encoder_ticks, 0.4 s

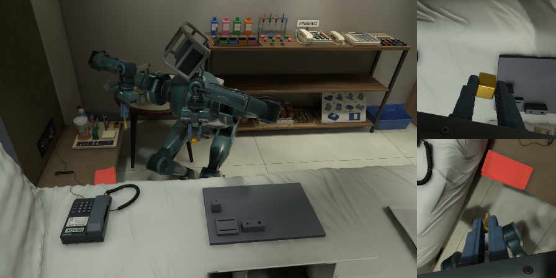R joints 136 44 -99 111 116 -98 -96, 385 -174 815, 21 -6 -98, -30 -95 -1, 7. L joints 125 44 -87 113 110 -105 -90, 386 176 810, 24 9 -97, -33 94 1, 25. Torso joints 14. Base. Camera 1309 630 1547, -75 -32 -59, -42 91 4
3592,2545,920,3316,3370,935,956,7,3475,2548,1056,3334,3298,854,1021,25,14,0,0,2048

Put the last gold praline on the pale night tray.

3592,2544,920,3315,3370,934,956,8,3475,2550,1056,3335,3298,855,1021,24,14,-3,-2,1970
